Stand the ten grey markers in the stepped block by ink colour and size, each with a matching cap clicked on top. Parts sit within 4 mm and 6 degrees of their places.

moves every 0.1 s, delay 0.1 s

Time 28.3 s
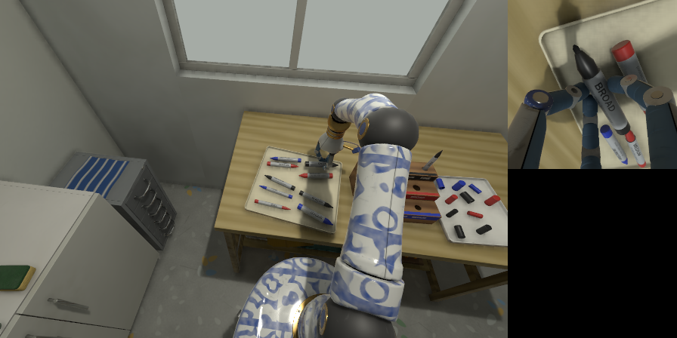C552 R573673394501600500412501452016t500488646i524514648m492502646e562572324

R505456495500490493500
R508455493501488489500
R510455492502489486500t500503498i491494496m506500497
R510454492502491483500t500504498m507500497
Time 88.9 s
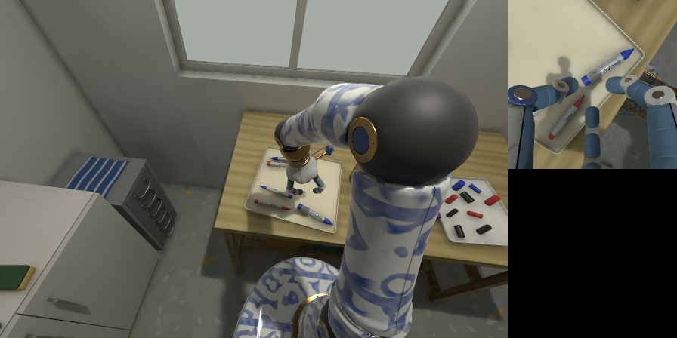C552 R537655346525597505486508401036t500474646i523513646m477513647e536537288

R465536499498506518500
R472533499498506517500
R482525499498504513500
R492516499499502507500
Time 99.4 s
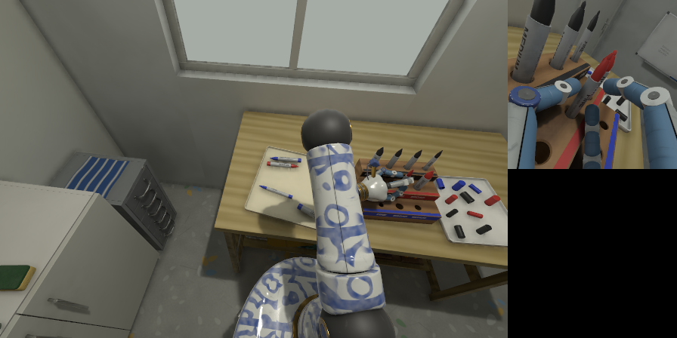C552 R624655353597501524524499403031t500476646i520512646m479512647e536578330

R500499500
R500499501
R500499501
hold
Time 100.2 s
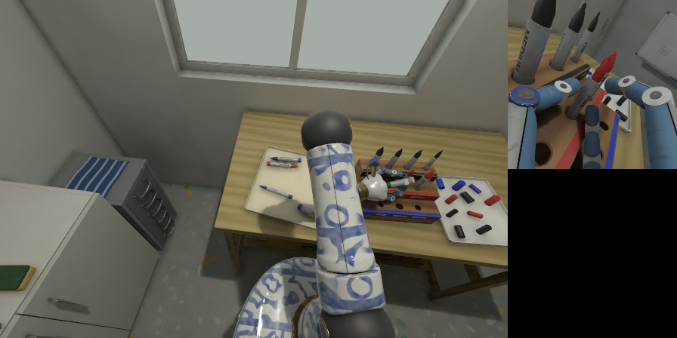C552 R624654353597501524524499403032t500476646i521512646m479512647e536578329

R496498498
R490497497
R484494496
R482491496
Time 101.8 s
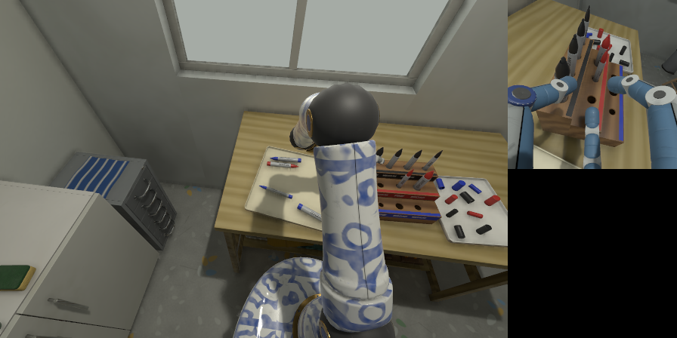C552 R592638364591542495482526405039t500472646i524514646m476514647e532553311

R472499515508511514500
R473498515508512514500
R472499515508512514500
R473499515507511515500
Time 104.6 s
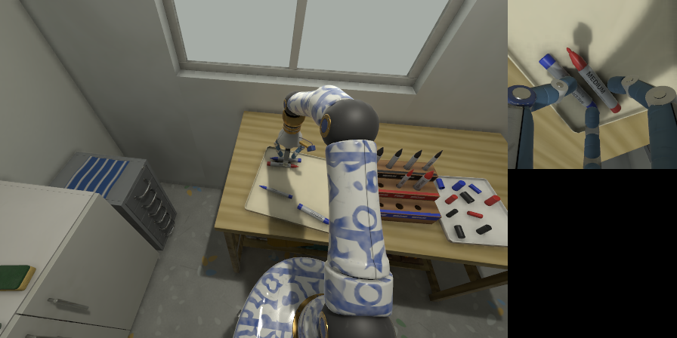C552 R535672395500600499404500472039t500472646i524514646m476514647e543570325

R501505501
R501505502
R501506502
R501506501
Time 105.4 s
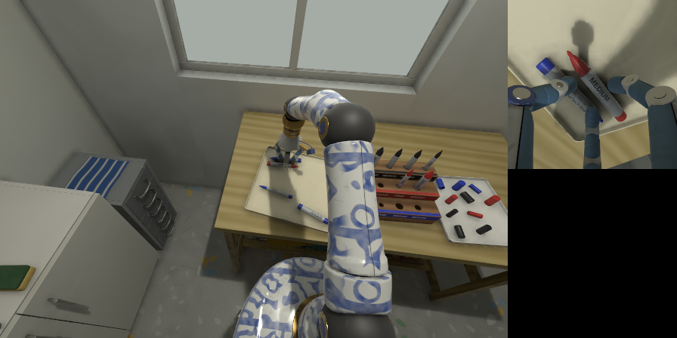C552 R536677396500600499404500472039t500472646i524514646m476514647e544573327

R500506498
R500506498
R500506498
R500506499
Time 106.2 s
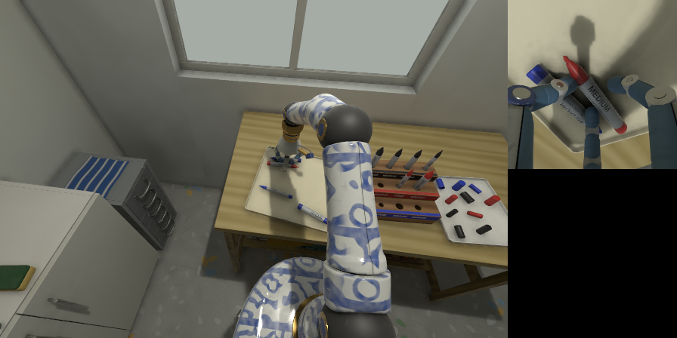C552 R536681395500600499404500472039t500472646i524514646m476514647e544575328

hold
hold
Rt500504500i496497500m505498500
hold
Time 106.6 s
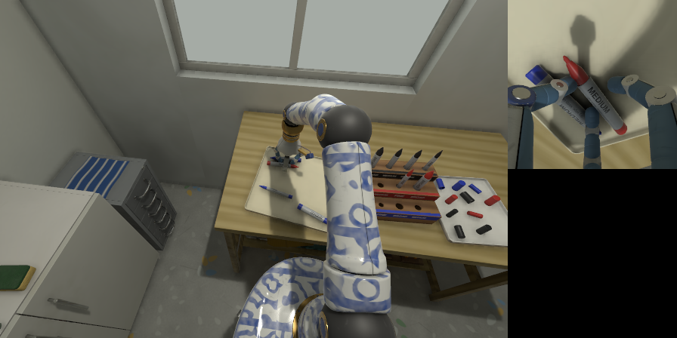C552 R536682395501600499404500472036t500474646i522513647m478513647e544575328

Rt500505500m501500500
Rt500505500i496498500m498501500
Rt500504500i496498500
Rt500505500i496498500
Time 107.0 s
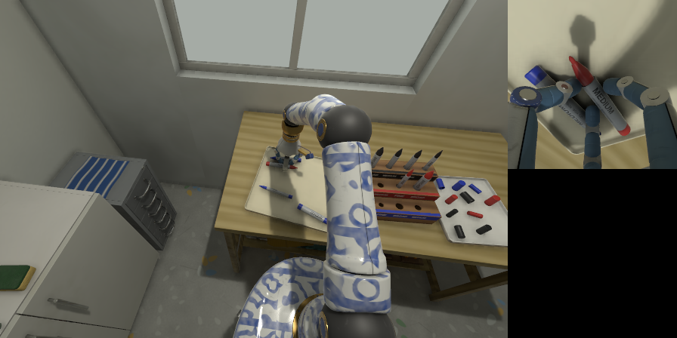C552 R536682395500600499404500472030t500479646i518511647m478513647e544575328

Rt500505500i496497500
Rt500502499i497498498m504498498
Rt500503498i494496497m507496498
Rm506496498
Rt500504498m505497499
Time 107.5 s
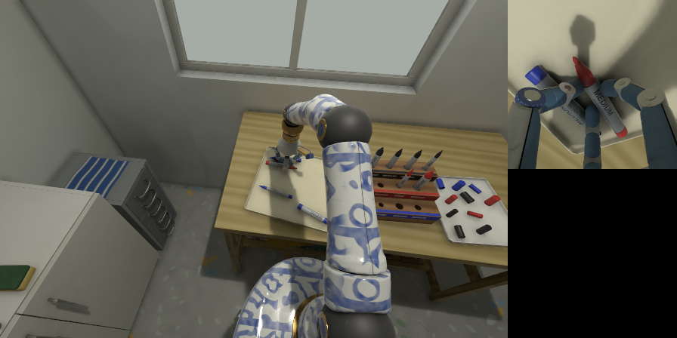C552 R536682395500600499404500472024t500481646i516510646m481511646e544575328

Ri495496498m503499500
Rt500504499m502500500
hold
Ri495495498
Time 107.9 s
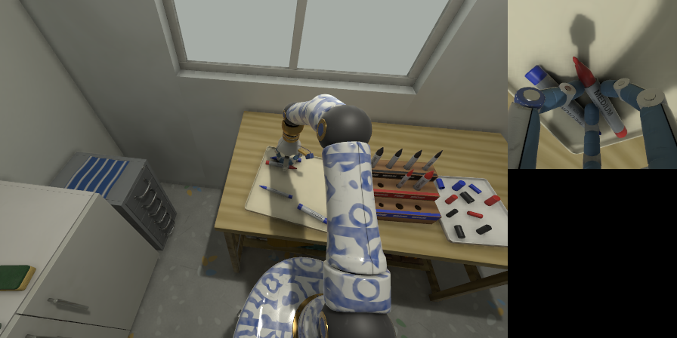C552 R536682395500600499404500472022t500482646i516510646m482510646e544575328

Rt500502499i497496498m501501500
hold
R500497500i497495498m501502500
R500493500
R501483499
R503472498499498499500
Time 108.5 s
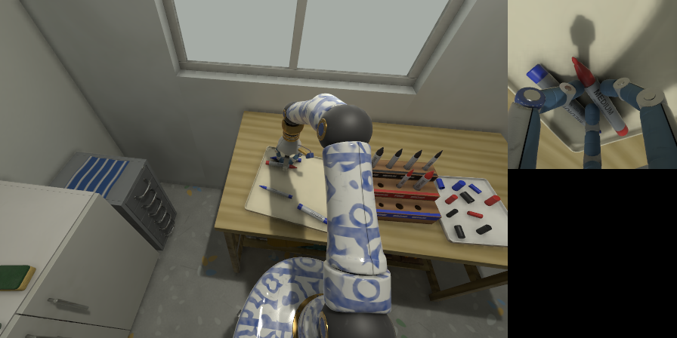C552 R536678395500600499404500472023t500481646i517509646m482511646e544573327

R507463496498495498500
R512457494496491496500
R519454491496488492500
R524454487498488488500t500504498i495496497m501499499
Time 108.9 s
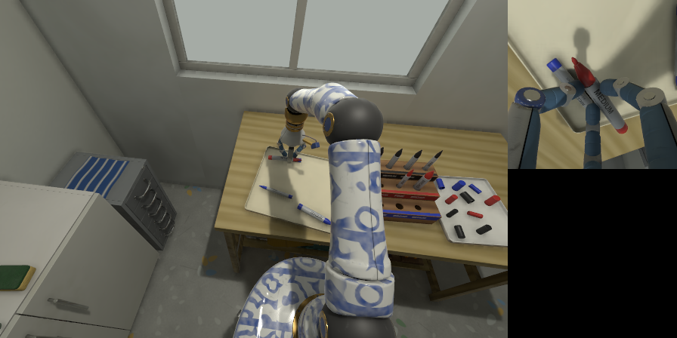C552 R539664393505600496407503463023t500481646i517509646m482511646e544565322

R528455485500490484500t500504499i494496497m502499499
R529455484501492482500
R529458485501493482500
R529463484502494481500
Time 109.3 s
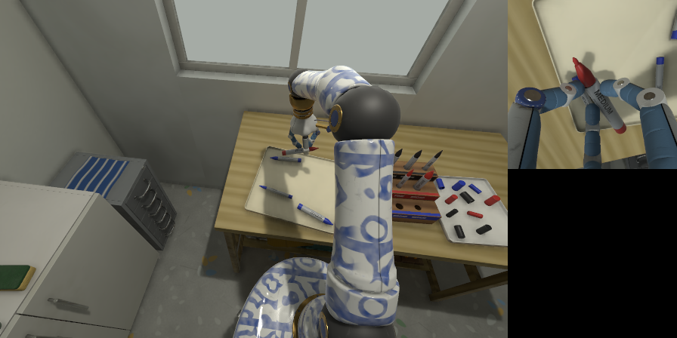C552 R552645387527596499416523451022t500482646i516509646m482510646e541553312

R529474484502495481500
R529484484503495480500
R530493485503496480500
R530498485503496480500
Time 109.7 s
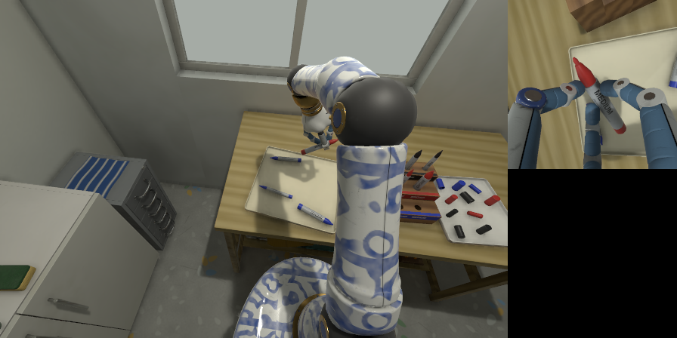C552 R564635380551586505429545446022t500482646i516509646m483510645e538546304

R530501484503496480500
R530501484503496480500e485498494
R530501484503497480500e485500497
R529501485502497480500
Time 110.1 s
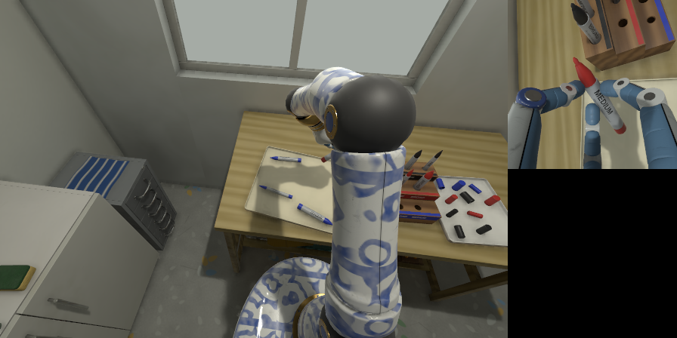C552 R577635374572569511447564445022t500482646i516509646m483510645e533545301

R530502484502497479500
R531502484503497479500
R530502484503497480500
R530502484503497481500
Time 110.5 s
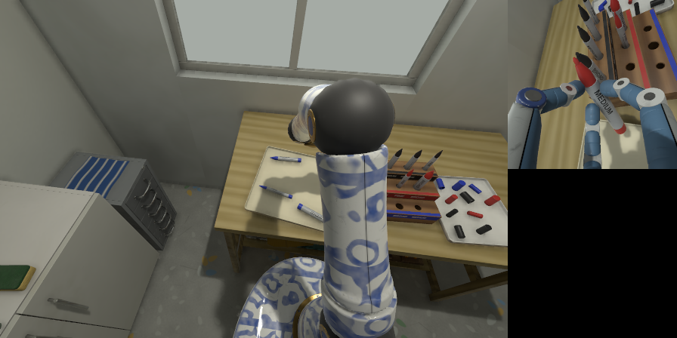C552 R590635367587545517470578446022t500482646i516509646m483510645e528547303

R530503484502498480500
R530506485502498480500
R527511486502497481500
R523517488502497482500
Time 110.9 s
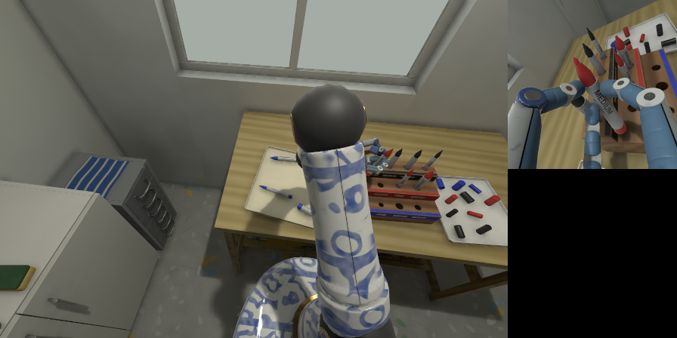C552 R603636361596519521494585447022t500482646i516509646m483510645e524556312

R517518491502498485500
R510515495501499490500
R505509497501499495500
hold
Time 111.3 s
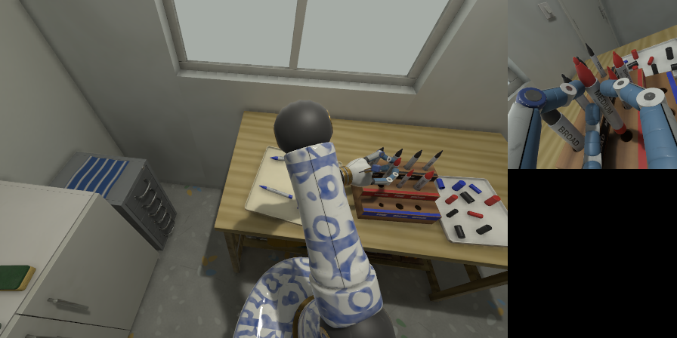C552 R609642358597501524512585449022t500482646i516509646m483510645e521569321

hold
R500500500500501500500
hold
hold
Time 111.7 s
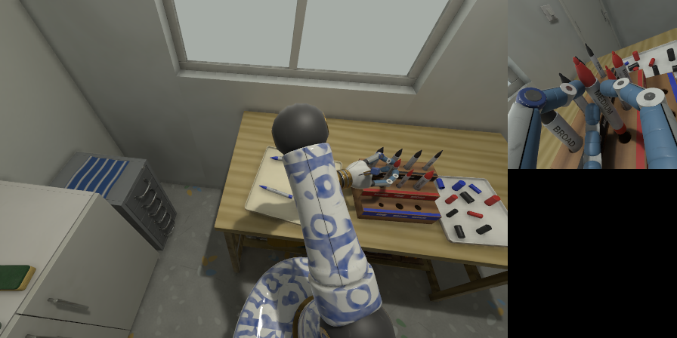C552 R609643357597500524512585449022t500482646i516509646m483510645e521569322

R499500500499500501500
R499501500498500504500
R499502500498500504500
R499504500499500503500
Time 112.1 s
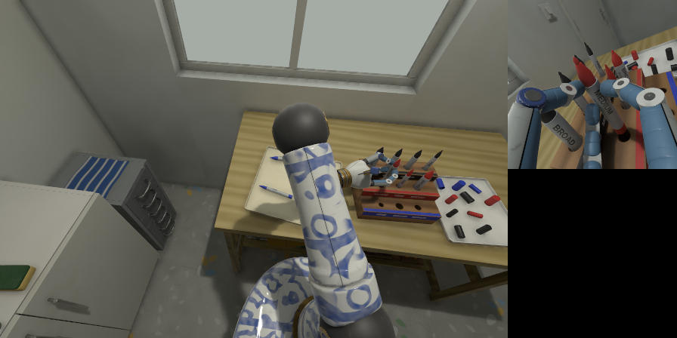C552 R609643358597504524509585448022t500482646i516509646m483510645e522567321

R500505500
R500506500
R501506499
R500506500
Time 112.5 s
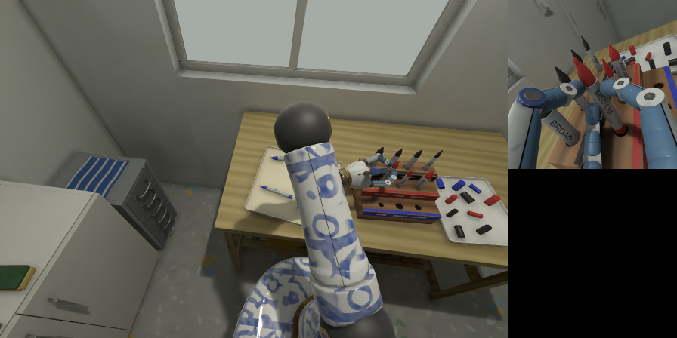C552 R609645358597505524508585447022t500482646i516509646m483510645e522569322

R500506500i495494497m501500500
R500506500
R500506499
R500506500
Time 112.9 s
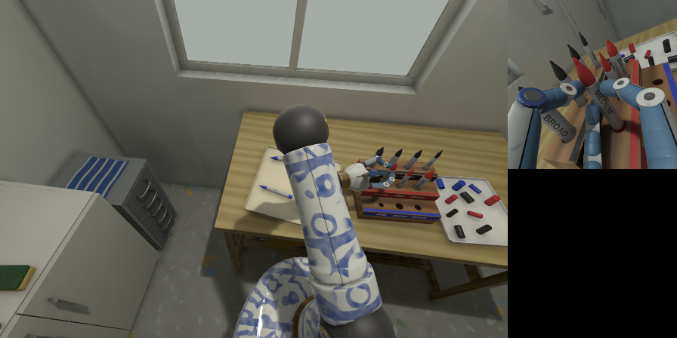C552 R609648357597505523508585448022t500482646i516509646m482510646e522571323

R500505500
R500506500
R500506500
R500506500
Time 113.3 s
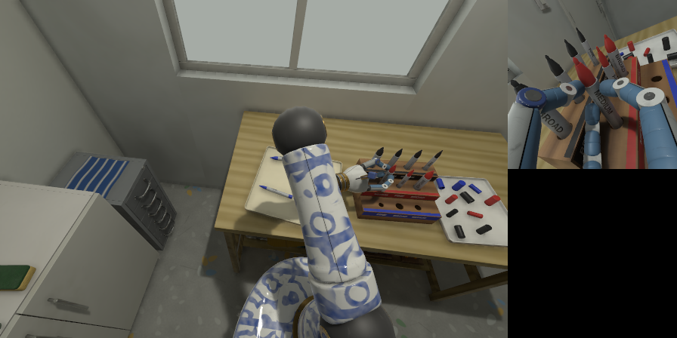C552 R609651357597505523508585448022t500482646i516509646m482510646e521573324

R500505500
R500504500
hold
hold
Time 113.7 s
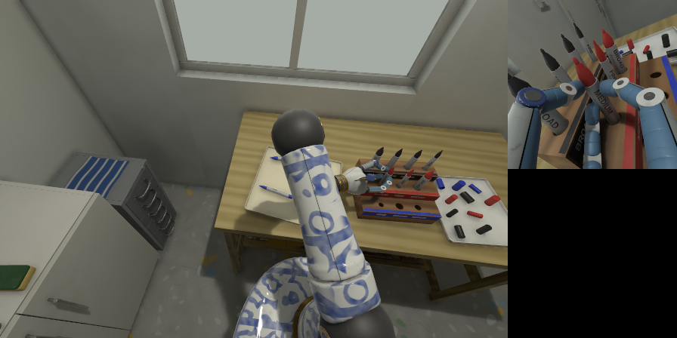C552 R609652358597505523508585448022t500482646i516509646m482510646e521575325

hold
R500499500t500503499i497497499
R500498500t500501500i499499500m501500500
R500497500t500499500i501500500m499500500
R500497501t500498500i501500500m498501500
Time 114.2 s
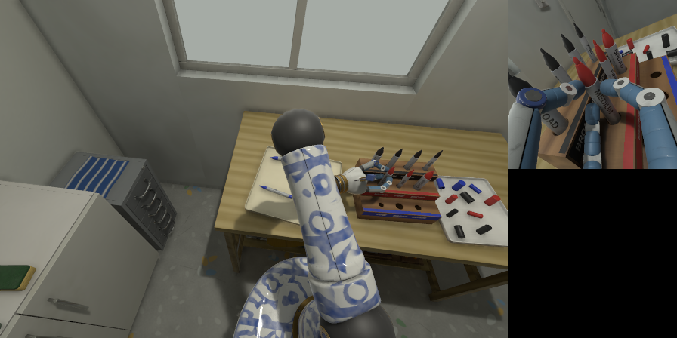C552 R609652358597505523508585447023t500481647i517509647m482510646e521574325

R500496501t500498500i502501499m497502500
R499496501t500497500m497502500
R499497501t500494500i505503500m495503500
Rt500494500i505503501m497502501
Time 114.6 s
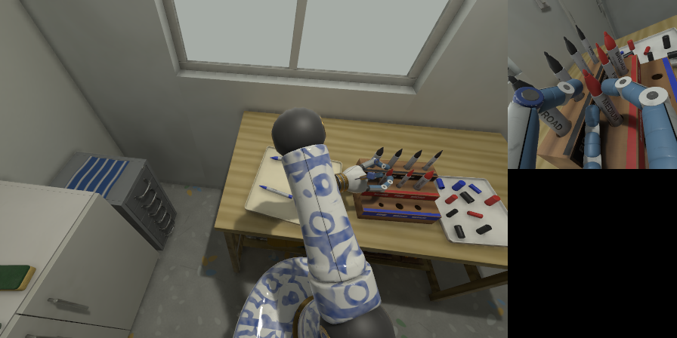C552 R609651358597505524508585447032t500476647i520511646m478513646e521573324

hold
Ri502502500
hold
hold
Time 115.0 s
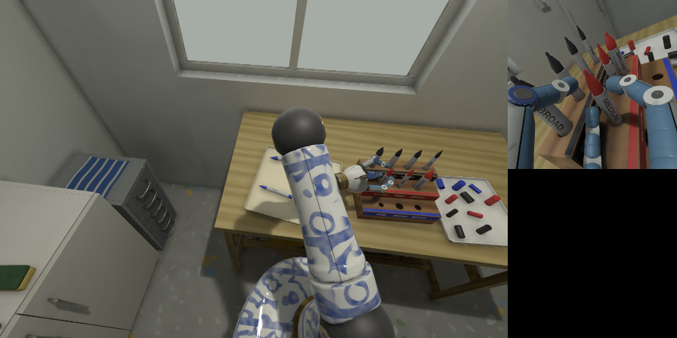C552 R609651358597505523508585447037t500473647i523513646m477514647e521573324

hold
hold
hold
hold
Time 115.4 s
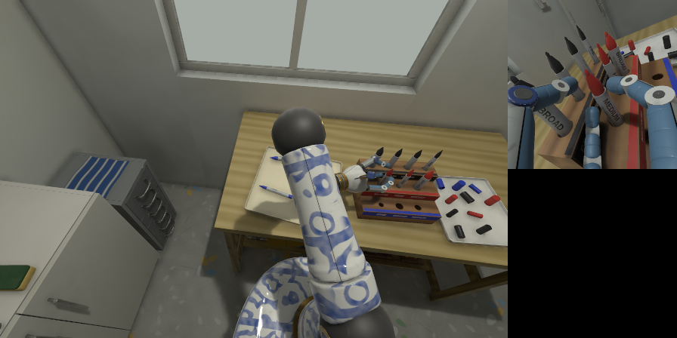C552 R609651358597505523508585447037t500473647i523513646m477514647e521573324

hold
hold
hold
hold
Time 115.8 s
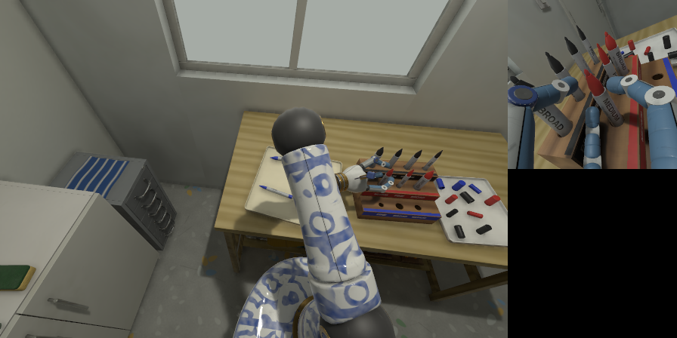C552 R609651358597505523508585447037t500473647i523513646m477514647e521573324

R496499498
R491498497
R485496496
R482494496
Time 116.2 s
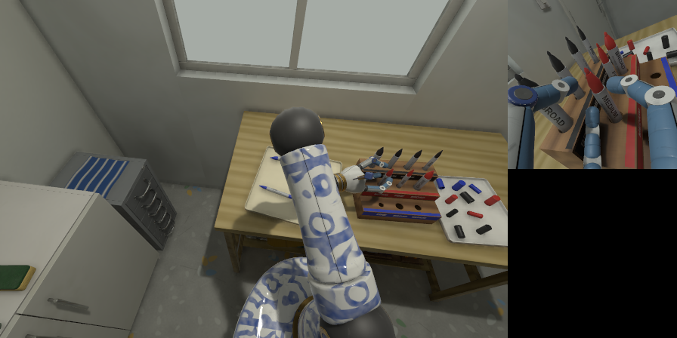C552 R605650357597505524508585447037t500473647i523513646m477514647e520572323

R484492496501502503500
R488492496502504507500
R489494495503506512500
R487496495503508515500t500497500i502501500m498501500
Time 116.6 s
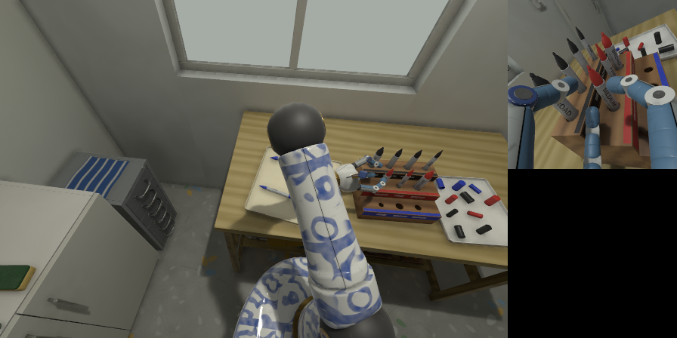C552 R599647355597514519498586450037t500473647i523513646m477514647e520564317

R486497494503509516500t500495500i504503500m496502500
R485498494504509517500
R484498493504509517500
R484498493504508517500
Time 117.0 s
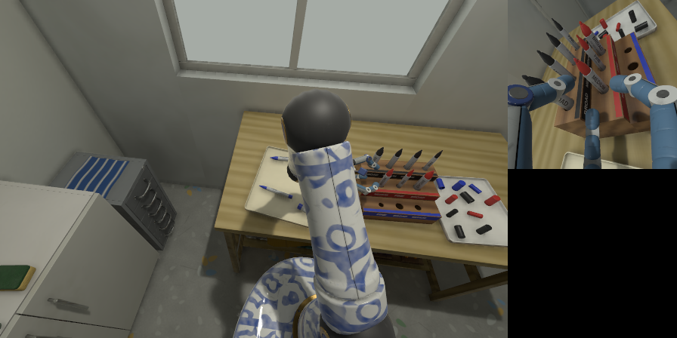C552 R593647352593535509472586456046t500469647i527516646m473516647e524554310

R484499494504508518500
R485498493504509518500
R485498493503509517500
R484498494503509517500
